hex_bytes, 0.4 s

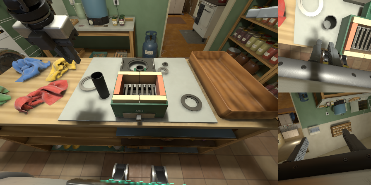R 374 75 380, -36 24 90, -93 0 -37, 86. L -221 184 301, 1 96 26, 100 0 -5, 18. Base. Head 3 50. Camera 472, 0 76 64, 100 0 0

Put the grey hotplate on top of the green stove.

857836BD16DB69AB9437A800800800800800800D71800800800800800
